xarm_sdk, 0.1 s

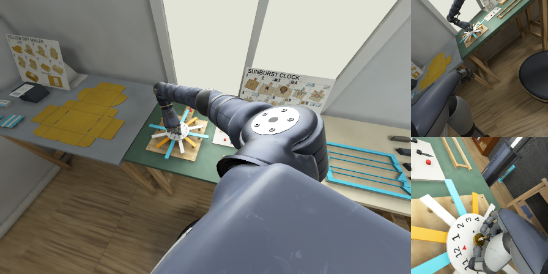R 510 -372 44, 0 0 -100, -86 51 0, 18, tips 17 24 106, 17 70 108, 7 44 74, -10 40 66, -22 39 59. L 284 399 232, 0 0 -100, -35 94 0, 96, tips 15 29 113, 21 -122 113, 4 -123 115, -12 -123 111, -29 -118 91. Base. Head -54 55. Camera 93 -58 699, 34 -46 -82, -81 -59 0
right.set_servo_cartesian([510.1, -372.3, 44.5, -179.7, 0.1, -120.4])
right.set_gripper_position(160)
right.move_thumb(17.2, 23.8, 106.2)
right.move_index(17.1, 69.8, 107.9)
right.move_middle(6.6, 43.8, 73.6)
right.move_ring(-9.8, 39.8, 66.1)
right.move_little(-21.5, 38.9, 59.3)
left.set_servo_cartesian([283.5, 399.0, 232.0, -180.0, -0.1, -159.5])
left.set_gripper_position(850)
left.move_thumb(14.6, 28.9, 113.0)
left.move_index(21.2, -121.9, 113.5)
left.move_middle(4.2, -122.7, 114.8)
left.move_ring(-12.3, -123.4, 111.3)
left.move_little(-28.8, -118.2, 91.3)
base.move(0.0, 0.0, 0.0)
head.move(-53.8, 55.0)

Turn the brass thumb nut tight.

right.set_servo_cartesian([510.6, -372.4, 45.2, -179.9, -0.2, -120.3])
right.set_gripper_position(159)
right.move_thumb(17.3, 23.8, 106.2)
right.move_index(16.4, 69.7, 107.8)
right.move_middle(6.6, 43.8, 73.7)
right.move_ring(-9.8, 39.7, 65.9)
right.move_little(-21.1, 39.1, 59.0)
left.set_servo_cartesian([283.6, 399.1, 231.9, -179.9, -0.1, -159.5])
left.move_thumb(14.7, 29.2, 112.8)
left.move_index(21.2, -122.4, 112.9)
left.move_middle(4.2, -123.1, 114.4)
left.move_ring(-12.4, -123.4, 111.3)
left.move_little(-29.2, -119.9, 90.0)
base.move(0.0, -0.1, 0.0)
head.move(-53.7, 54.9)
